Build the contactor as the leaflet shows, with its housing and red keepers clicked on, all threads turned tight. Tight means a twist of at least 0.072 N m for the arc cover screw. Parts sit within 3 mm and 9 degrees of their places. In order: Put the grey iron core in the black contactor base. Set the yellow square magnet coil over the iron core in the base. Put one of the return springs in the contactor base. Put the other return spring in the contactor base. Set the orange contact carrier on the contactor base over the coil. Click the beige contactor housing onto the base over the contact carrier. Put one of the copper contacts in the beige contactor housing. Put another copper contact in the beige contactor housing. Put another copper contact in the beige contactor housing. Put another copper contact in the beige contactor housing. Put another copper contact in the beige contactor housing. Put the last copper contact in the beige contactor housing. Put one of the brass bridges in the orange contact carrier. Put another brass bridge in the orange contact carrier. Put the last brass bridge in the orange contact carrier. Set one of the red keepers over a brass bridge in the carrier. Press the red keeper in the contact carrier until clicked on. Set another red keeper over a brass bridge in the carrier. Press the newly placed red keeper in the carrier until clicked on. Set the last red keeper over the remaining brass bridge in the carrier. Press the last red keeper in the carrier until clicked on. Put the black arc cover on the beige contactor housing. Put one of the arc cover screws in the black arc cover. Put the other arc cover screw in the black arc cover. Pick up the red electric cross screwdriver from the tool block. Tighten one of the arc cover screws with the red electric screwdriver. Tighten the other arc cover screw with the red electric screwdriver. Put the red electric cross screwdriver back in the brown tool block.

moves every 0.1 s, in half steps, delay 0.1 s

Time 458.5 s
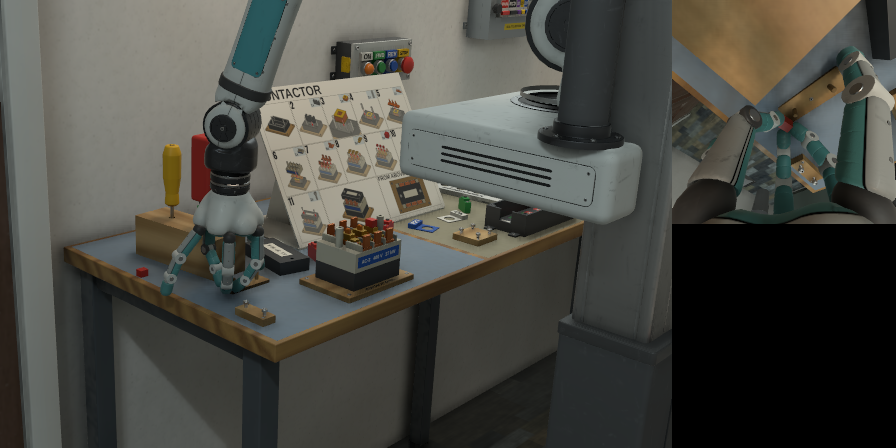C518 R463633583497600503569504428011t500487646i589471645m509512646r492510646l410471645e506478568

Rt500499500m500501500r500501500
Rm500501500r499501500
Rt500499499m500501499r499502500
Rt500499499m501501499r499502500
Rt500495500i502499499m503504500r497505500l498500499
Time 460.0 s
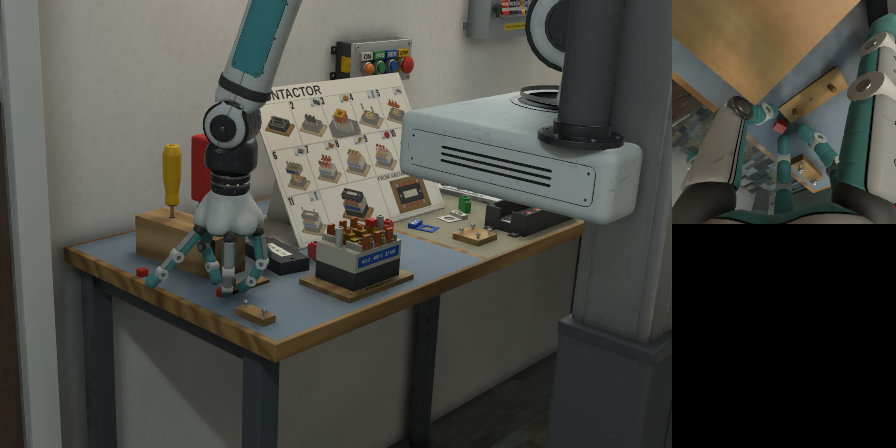C518 R463633583497600503569504428034t500475646i611464631m515520646r485520647l390464631e506478568

Rl497499497
Rl496499496
Rl497499497
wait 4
R504466500500502500500t500503500m498498500r502497500l499500499
R510430501500510500500t500505500m497497500r503496500
R530404499500534500500m497497500
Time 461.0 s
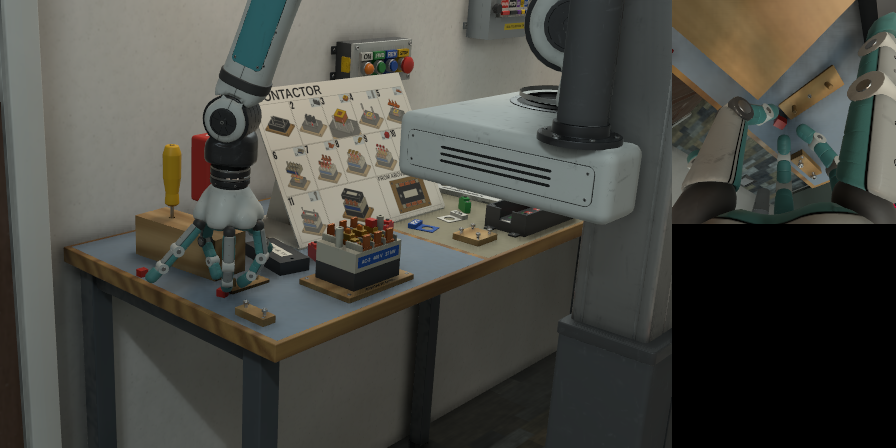C518 R463628584497600503568505427031t500477646i611464631m514519646r486519647l389464631e508476567

R550398499498558500500t500504498i501500499m498497499r503496498
R556400499498572500500t500513493i499500501m493490494r508489493l501500500
R554414499500576498500t500499500i502500498m501500500r500499500l498499497
R546440498500578498500t500504498i501500499m497496498r503496498l498499498
R536468499500578500500t500509495i498501502m494492495r505493495l500500499
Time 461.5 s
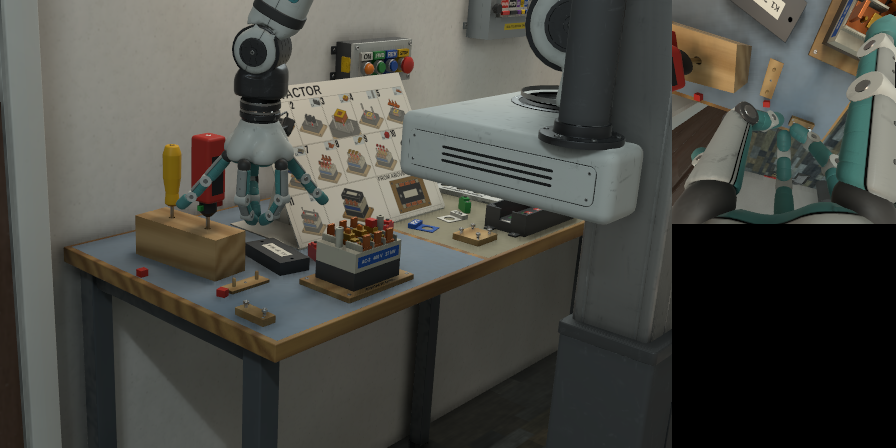C518 R476604583498600504516504401015t500484644i610464632m510513644r491512644l392465634e526456563

R524498500500576500500t500515491i495501504m492489492r508489492l503501503
R514520499500576500500t500492505i504499496m504505504r495507504l495498495
R502532498500576500500i505498496m505509506
R494536499502576500500r495509505l494498495
R486536499502576502500i502499498l497499497
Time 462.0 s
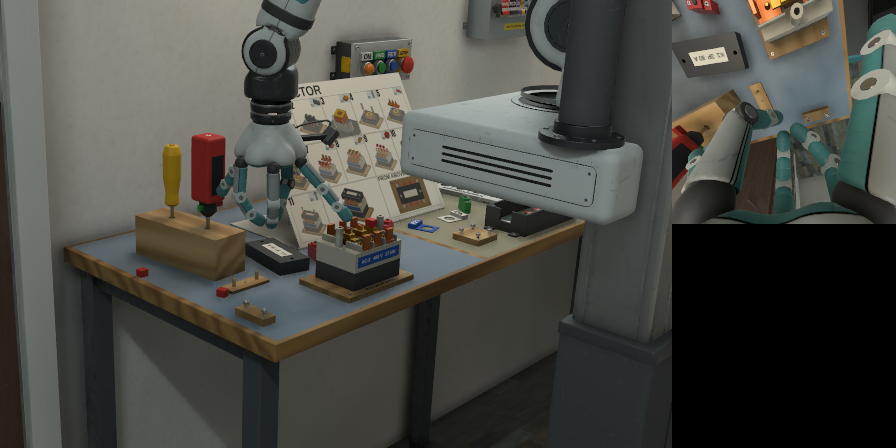C518 R479607583501600504447504415018t500483646i612464630m510513646r490514645l389464631e527455562

R480536500502578502500
R474534499502578502500
R470534499504576502500
R468534499504576504500
R468534499504576504500
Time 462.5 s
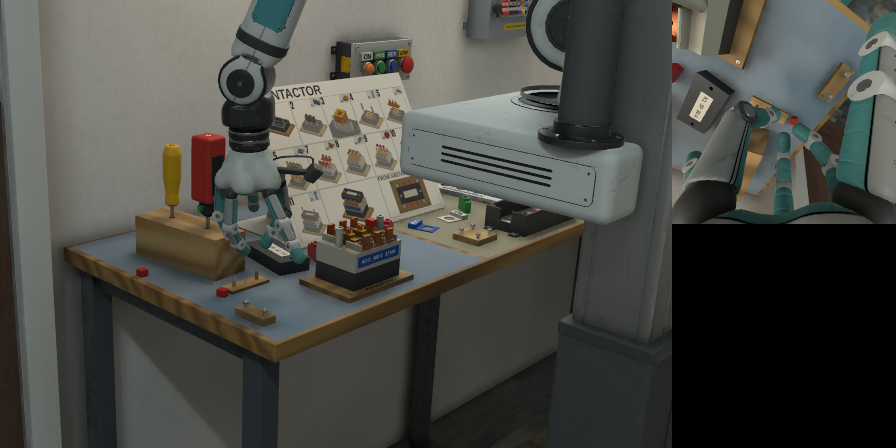C518 R472617583504600506404506471022t500481647i611464631m511515646r488515646l387463629e517463564

R470532499504576504500
R470532501504574502500
R476526500502562502500
R482518500502544504500
R492508499502524502500
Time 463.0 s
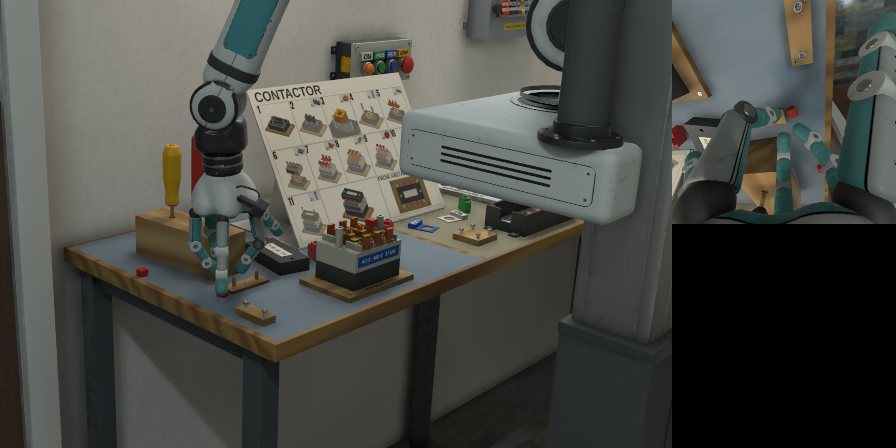C518 R464625582506600506406504534023t500481647i611464631m511515646r488515646l387463629e509473565

hold
hold
hold
hold
R498514498500502502500
R494530497500504502500
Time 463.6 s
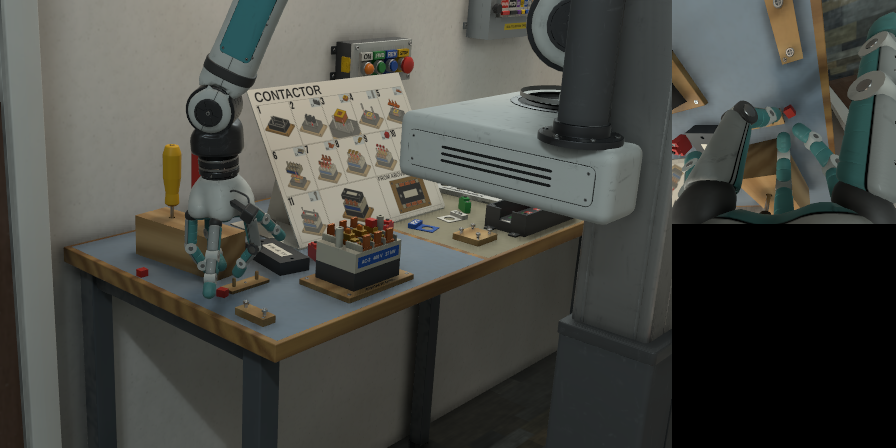C518 R463626582506600506408503540023t500481647i611464631m511515646r488515646l387463629e507475564

R494536497
R498532498500502500500
R502518500
hold
hold
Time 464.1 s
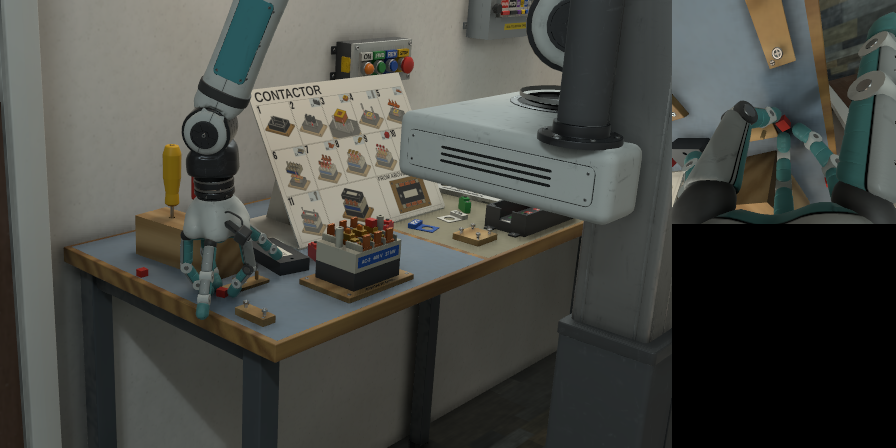C518 R462634582506600506409503542022t500481647i611464631m511515646r488515646l387463629e503481565

Rt500502500m499499500r501500500
Rt500505500m497496500r503497500
Rt500505500
Rt500505500m497496500r502496500
Rt500501500m499500500r503496500
Rt500502498m498498498r501499499
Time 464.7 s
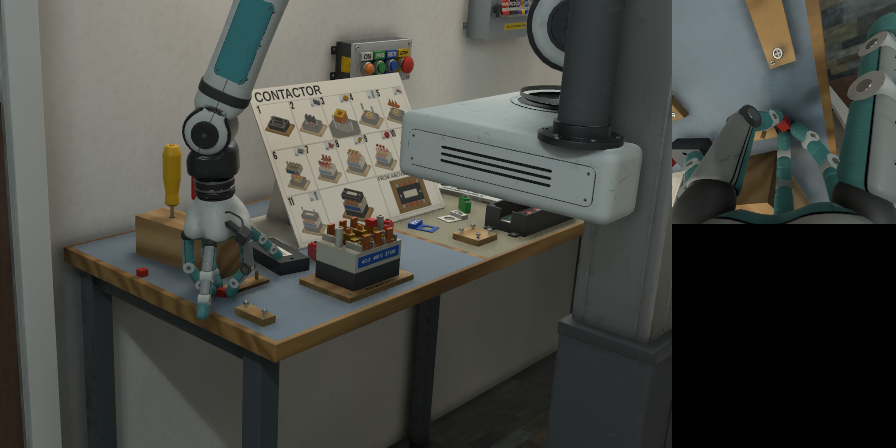C518 R462634582506600506409503542015t500485647i611464631m509513647r491513647l387463629e504481565

Rt500506496i499500500m497496497r502497497l503501503
Rt500509495i496501504m496494496r503495496l506502505
Rt500508496i494502505l506502505
Ri494502505l506502505
Ri495502504m497494497l506502505
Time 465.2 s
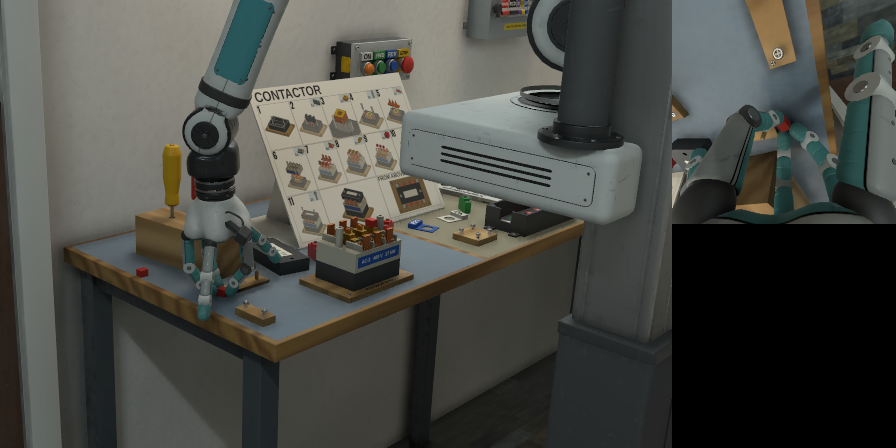C518 R462634582506600506409503542013t500486646i607465635m508512646r491512646l392465633e503481565

Ri495502504l506502505
Rl506502504
Rl506502504
R502494500l506502504
R502486500l507502504
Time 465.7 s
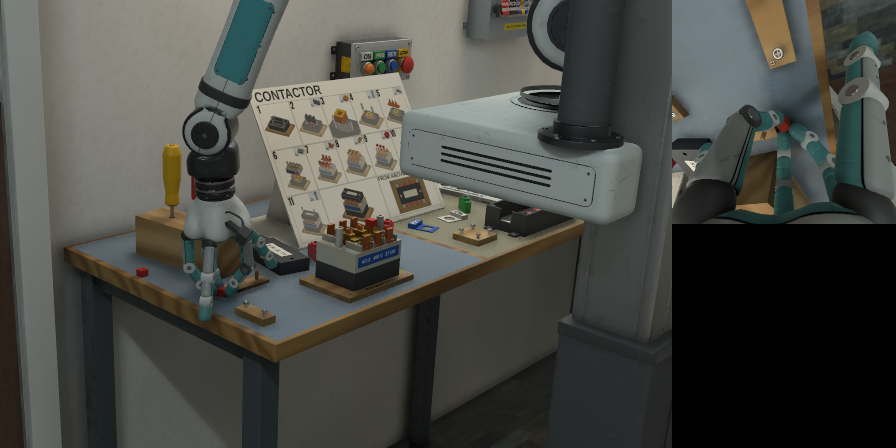C518 R462634582506600506409503542013t500486646i600467640m508512646r491512646l401468640e503481565

R502474500
R504462502
R508438503l503501502
R517416506500502500500
R537406512500506500500
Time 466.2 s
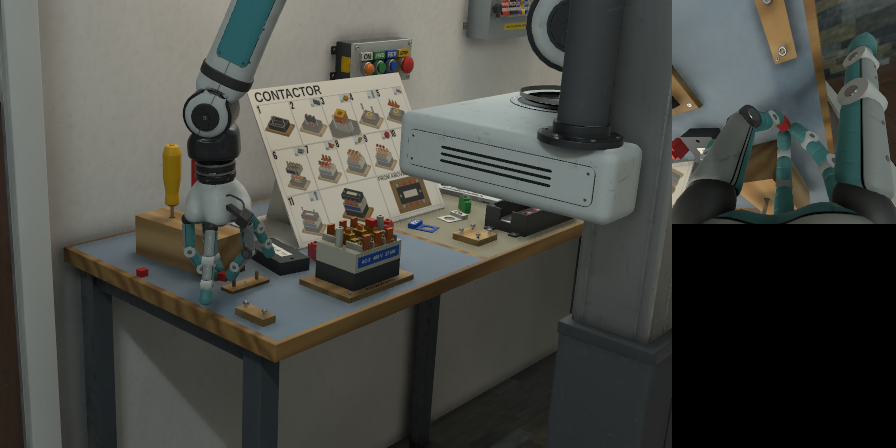C518 R462626582506600506409503542013t500486646i600467640m508512646r491512646l408470644e508474564

R558412520500510500500
R581434530500514500500
R596456535500516500500m498493497l499500499
R602476538500518498500
R604486540500518498500
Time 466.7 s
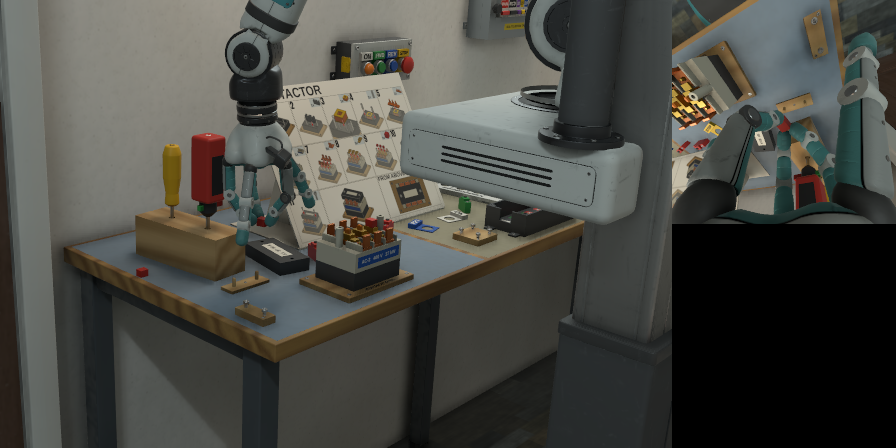C518 R479606588506600506414502551013t500486646i600468640m509512646r491512646l409470645e525457565

R606492540500518500500l502501500
R608492538500518500500
R604494536500516498500
R592498533500514498500
R558516522500510498500
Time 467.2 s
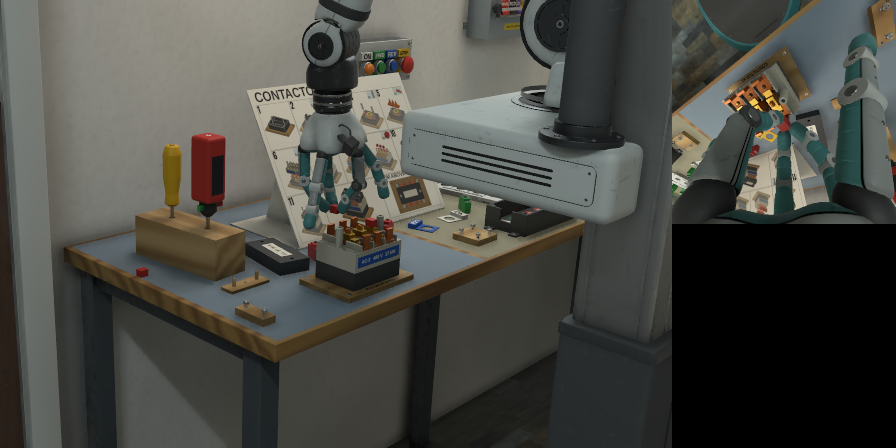C518 R509604600507600504424503565013t500486646i600468640m509512646r491512646l411471645e542449572

R527532509
R506524501
R502508500
hold
hold
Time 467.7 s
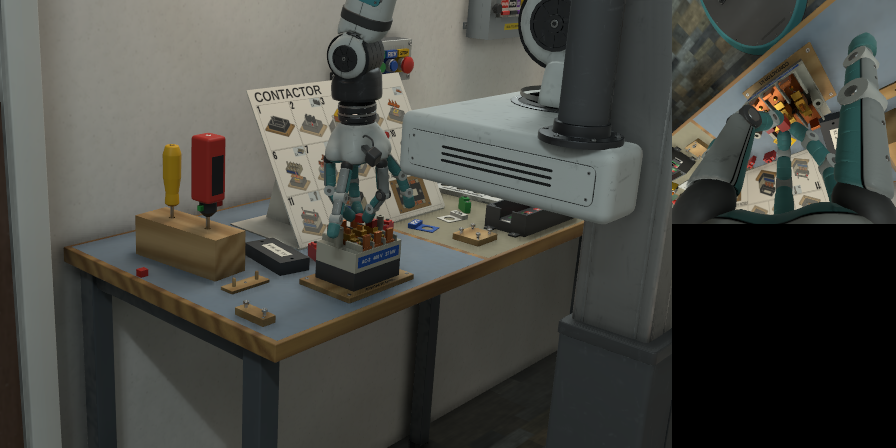C518 R515608602508600503427503568013t500486646i600468640m509512647r491512646l411471645e540452575

hold
hold
R502498500
Rt500507497m496494496
hold
hold
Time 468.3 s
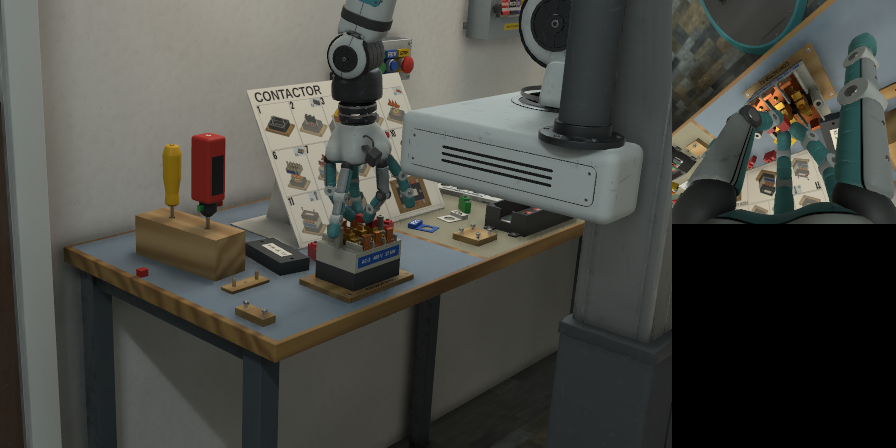C518 R515608602508600503427503568013t500486646i600468640m509512646r491512646l411471645e540452575

R502498500498500502500
R502500500496500504500
R502504500
R502506500
R502510500
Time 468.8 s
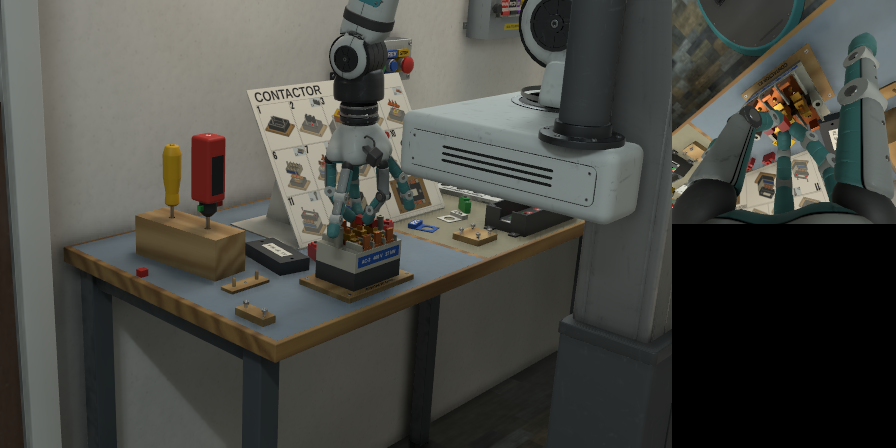C518 R515609602506600502427503568013t500486647i600468640m508512646r491512646l411471645e540452576

R504512500
hold
hold
R502498500
hold
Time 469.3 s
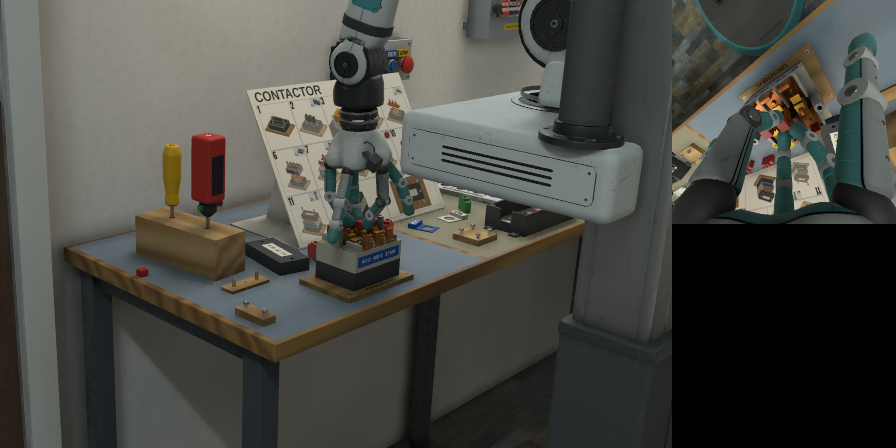C518 R515611602506600502427503568013t500486647i600468640m508512646r491512646l411471645e538453577

Rt500506497m498496498r502496498
Rt500502499m499499499r501499499
Rt500499500m500501500r500501500
hold
Rt500499500m501500500r499501500
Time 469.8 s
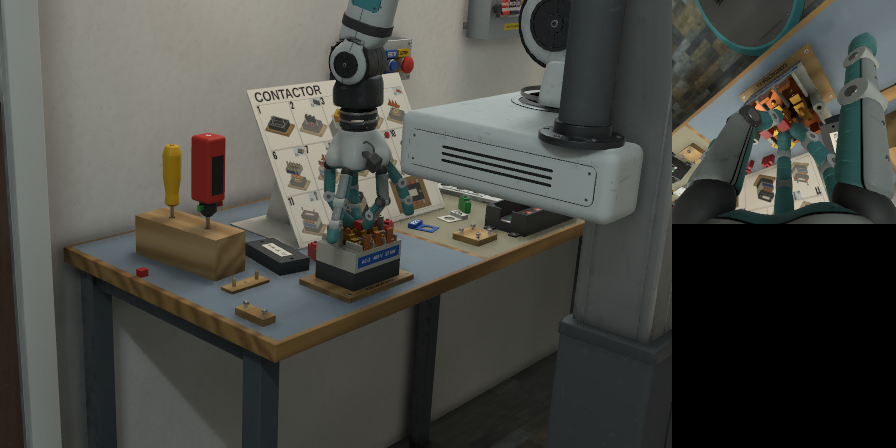C518 R514611602506600502427503568016t500484647i600468640m509513646r491513646l411471645e538453577

Rt500499500m501500500
Rt500496500i502499499m502502500r498502500l497499499
Rr498502500
Ri505498496l490497495
Ri508498493m501502500l487496492
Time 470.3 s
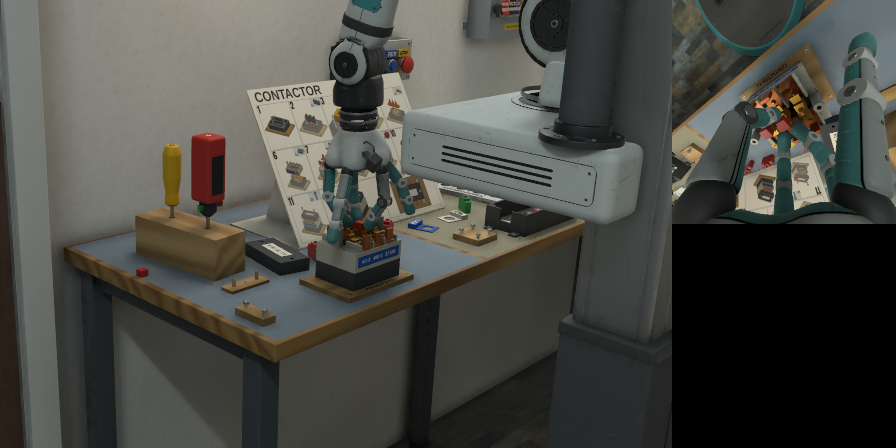C518 R514611602506600502427503568022t500480647i600467640m511515646r489515646l408470644e538453577

Ri507498495l487496492
Rl489496492
Ri509497492l491497493
R502492500500502500500i505498495l493498494
R504484500i505498495
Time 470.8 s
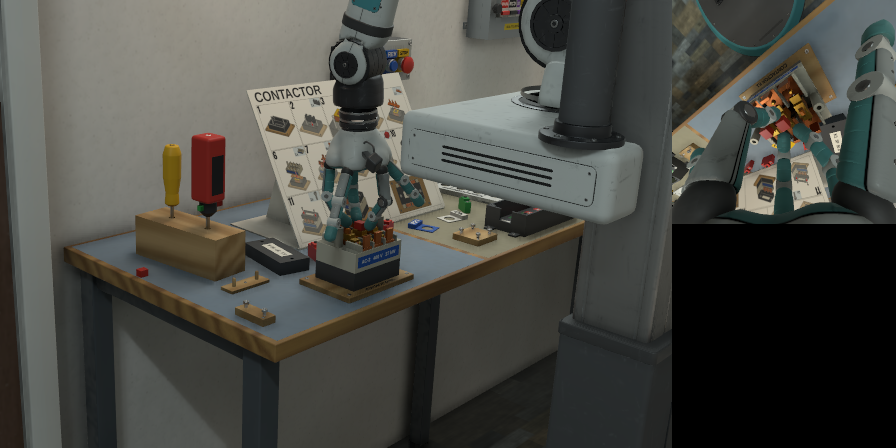C518 R514611602506600502427503568024t500480647i609464632m511516646r488516646l391464632e538453577

R504478500
R502480502500500502500
R495488509498500504500
R489496515497500506500
R490498517497500508500
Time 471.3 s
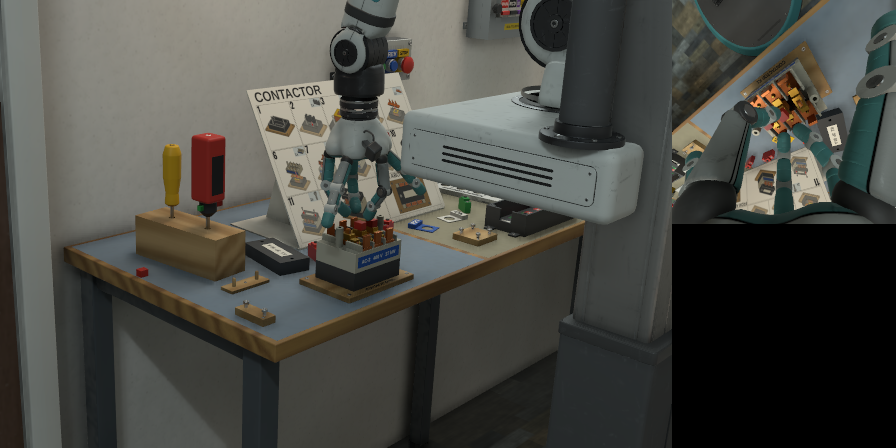C518 R514607603504600501427502568024t500480647i612463629m511516646r488516646l388464629e541451575

R491500515499502508500
R495504509
R500510502500500502500
R502516498
R504520498
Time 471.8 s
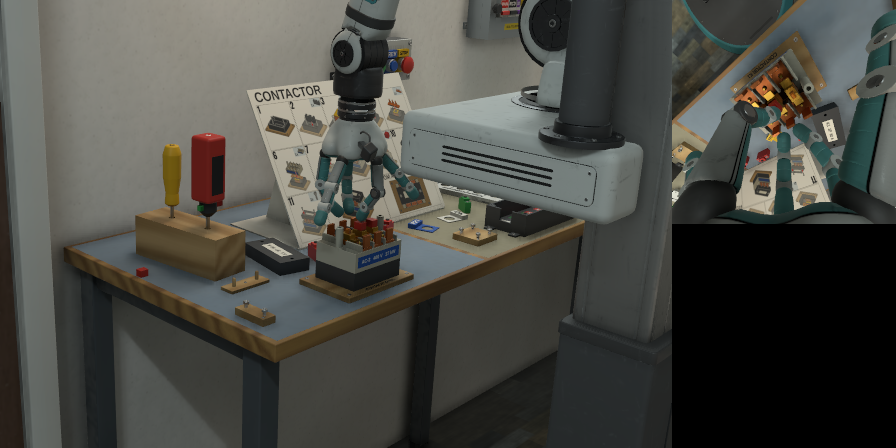C518 R511609605500600500427500569023t500481647i612463629m511516646r488516646l388464629e541452578

R504526498
R502532500t500495503
R502532500t500490505
R498532502t500486508
R496530504t500483511
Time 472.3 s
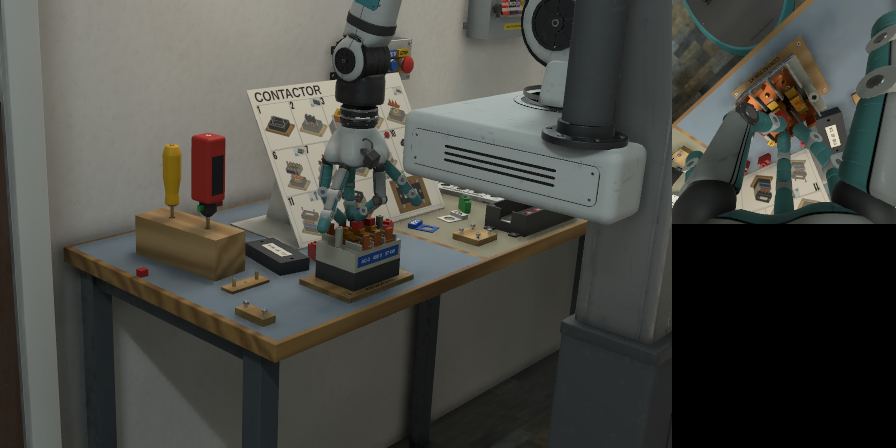C518 R513611604500600499427501569016t500491638i612463629m511516646r488516646l388464629e539454580

R497524506t500479513
R495512507t500476514
R495500507t500474515
R498488504t500474513
R500480500t500477509
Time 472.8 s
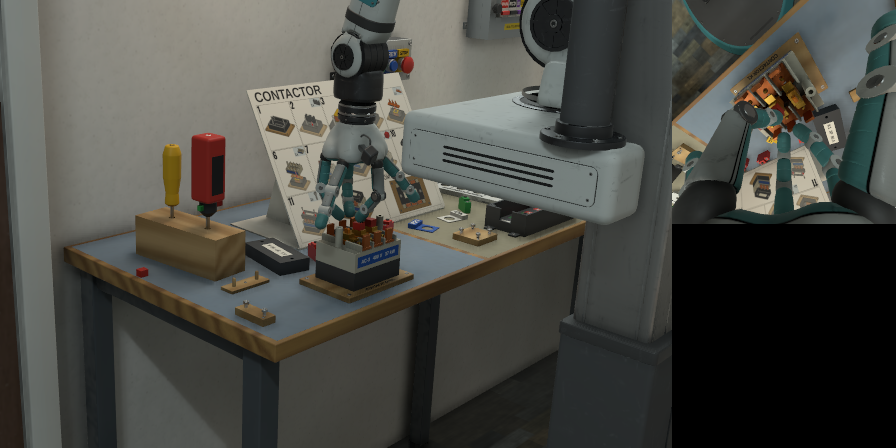C518 R511609605500600500427500569023t500480647i612463629m511516646r488516646l388464629e540453579

R504480498t500485505
R502478500t500506498
R504484500t500515494
R504494500t500515494
hold
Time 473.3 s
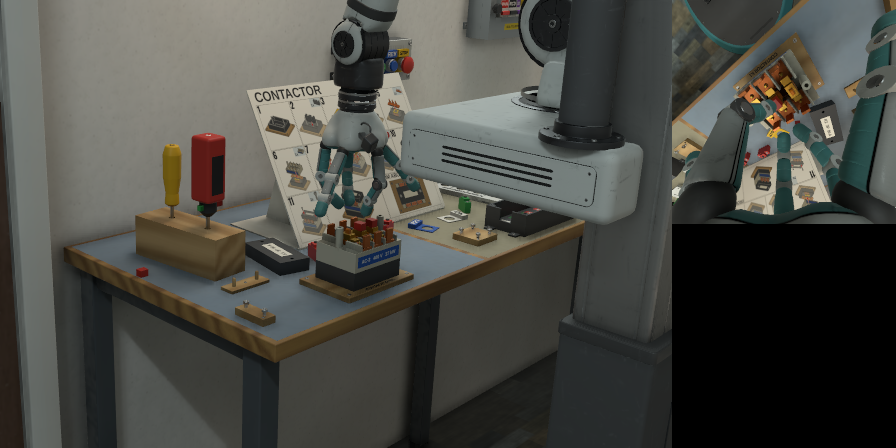C518 R511605605500600500427500569027t500474649i612463629m511516646r488516646l388464629e543450576

hold
Rt500502499
R502498500
R502490500
R502484500
hold
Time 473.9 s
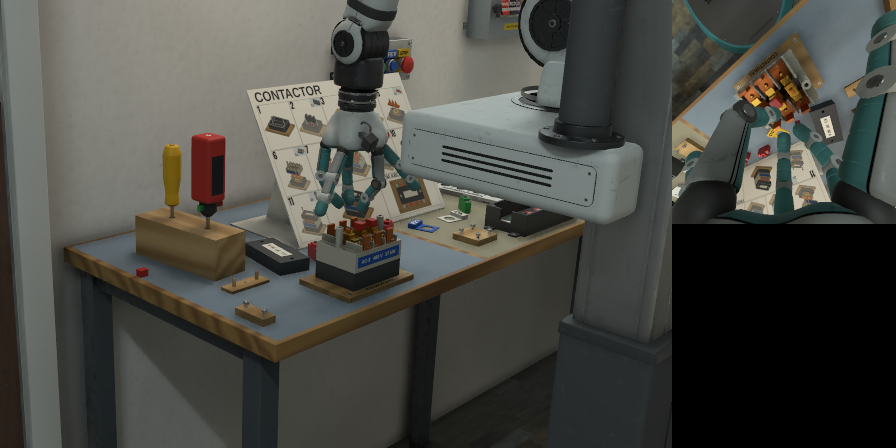C518 R511603605500600500427500569024t500480646i612463629m511516646r488516646l388464629e544449575

hold
hold
hold
R504498500
R500498498500502500500r500501500
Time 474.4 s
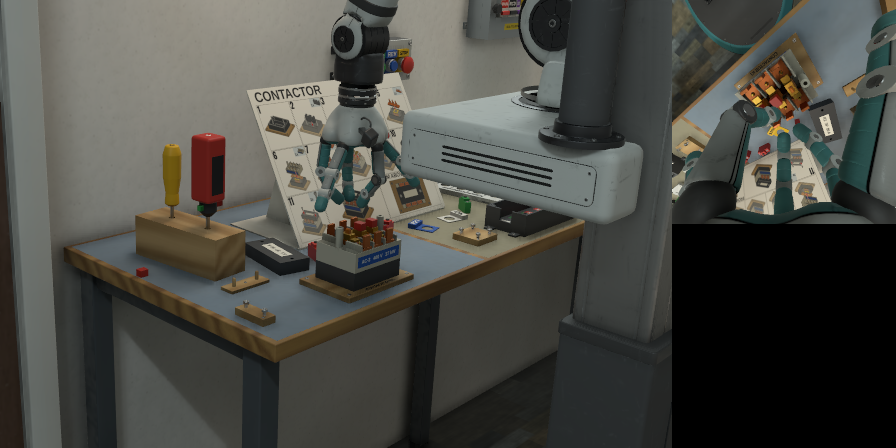C518 R511603605500600500427500569023t500480646i612463629m511516646r488516646l388464629e545449574

R475500490500514500500r500500501
R446504479500530500500
R421506470500544500500
R404506463500552500500
R398506462500556502500
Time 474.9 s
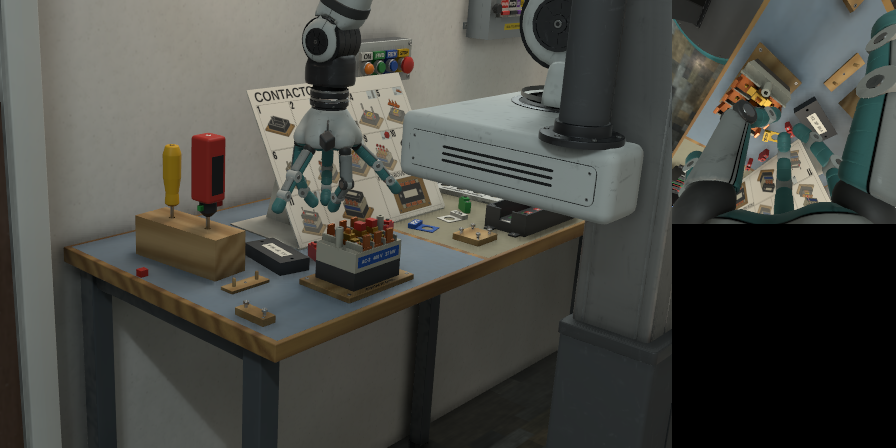C518 R498604600500600500447500585024t500480646i612463629m511516646r488516647l388464629e539451573

R398506460498558502500
R398506462498558502500
R396506462500558502500
R396508464500558502500
R396508468498558502500
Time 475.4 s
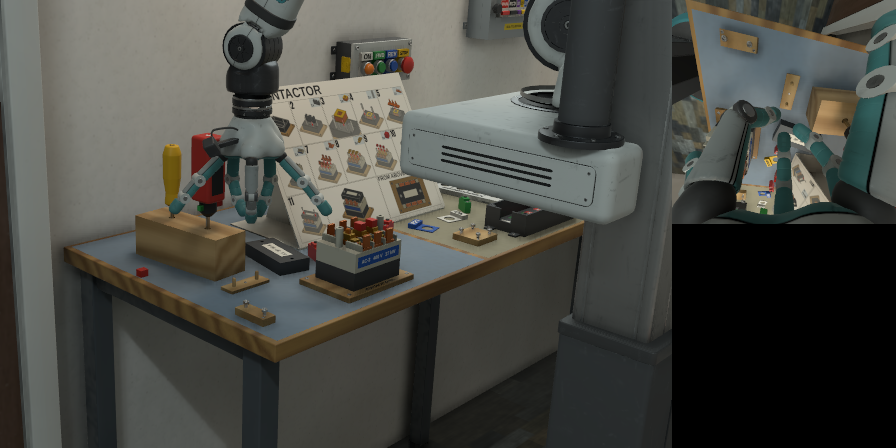C518 R469606590500600500498500600024t500480646i612463629m511516646r488516647l388464629e524458567

R396512482498558502500
R396516502500556502500
R400522526500552502500
R408530545500548502500
R421544552500542502500
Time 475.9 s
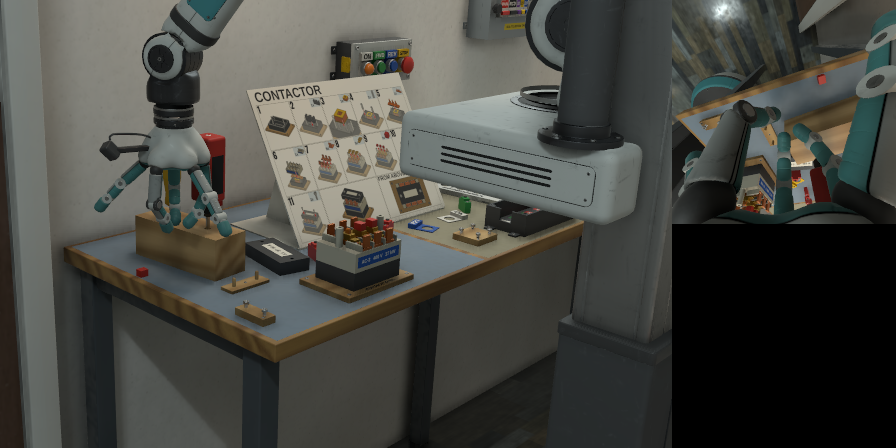C518 R441611590500600500548500588024t500480646i612463629m511516646r488516647l388464629e509473567

R434558547500534502500
R461562530500522502500
R485554515
R499530506500502502500
R502510502
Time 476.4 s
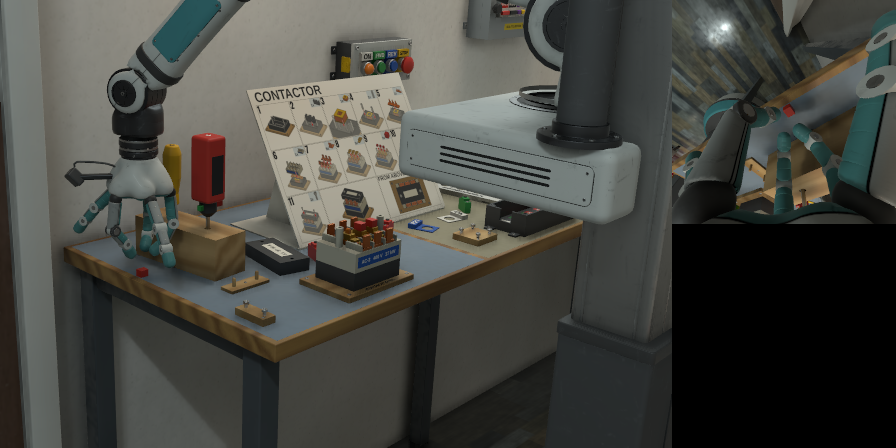C518 R428626598500600500566500575024t500480646i613463629m511516646r488516647l388464629e499494572

hold
hold
hold
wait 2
R503514506500504500500
R503530510500508500500
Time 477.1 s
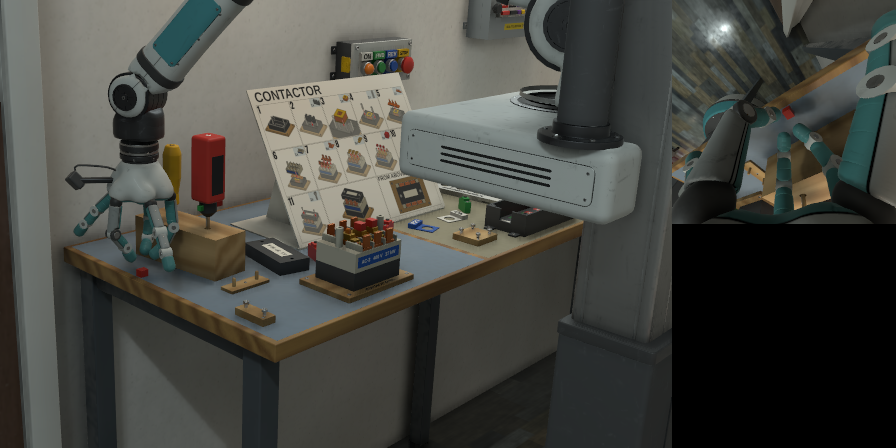C518 R428627598500600500566500575024t500480646i613463629m511516646r488516647l388464629e499495573

R503536510
R501530506500504502500
R504518502
hold
hold
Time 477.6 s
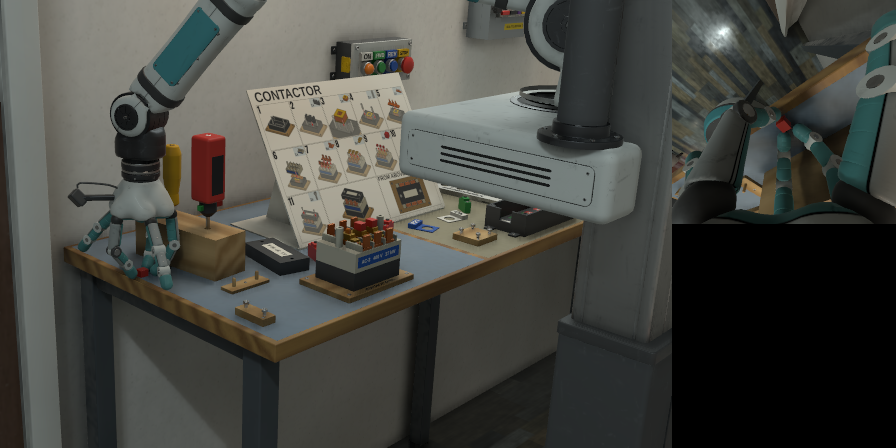C518 R428634600500600500569500572023t500480646i613463629m511516646r489515647l388464629e498501574

hold
Rt500503500m498497500r502497500
Rt500504500m497496500r503496500
Rt500504500m497496500r503495500
Rt500504500m497496500r504495499
Rt500505500m497496500r504495499
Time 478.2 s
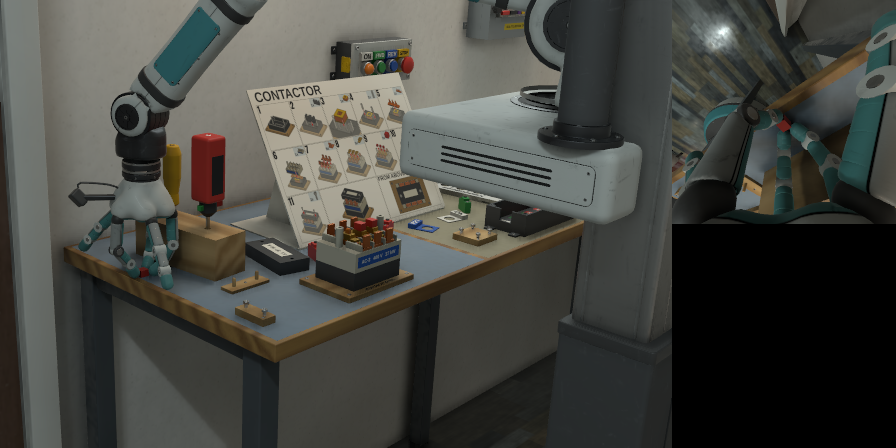C518 R428634600500600500569500572015t500484647i613463629m509513647r491512647l388464629e498501574

R500500500500500500500t500501499m499498499r502498499
Rt500504497i498501502m498496497r503496497l502500501
Rt500507495i495502505m496494495r505493495l505501505
Rt500508496i494502505l506502505
Ri494502505l506502505
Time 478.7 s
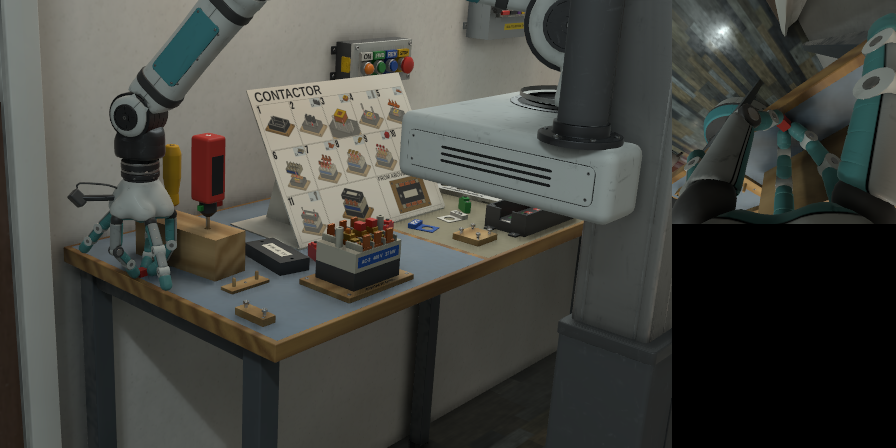C518 R428634600500600500569500572012t500485646i610464632m508511646r492511647l390464632e497501574

Ri494502505m497496498r503495497l508503506
Rt500506497i494502505m498496498l504501503
Rt500505497i494502504m498497498r502496498
R502494500i495502503l497499498
R502488500i497501502
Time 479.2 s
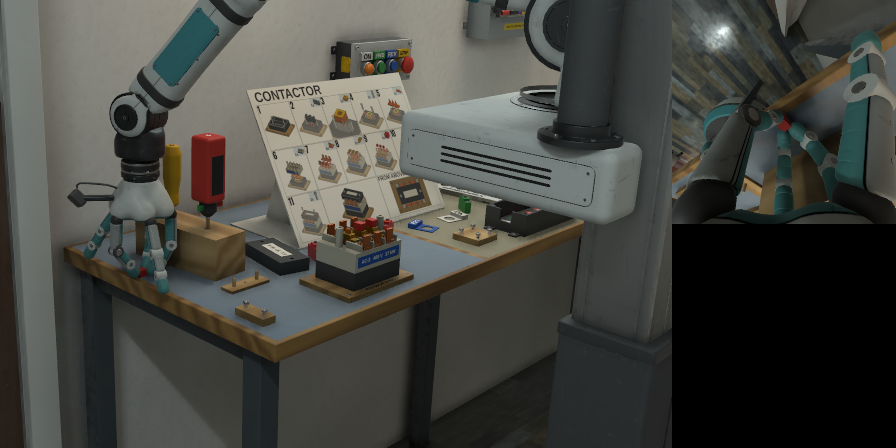C518 R428634600500600500569500572013t500485646i600467639m508511646r492511647l401468641e497501574

R506478497500498500500i496501503
R511464493500494500500
R530452475500484500500i498501501r502495498
R553444451500470500500i501500499
R576440438500458500500
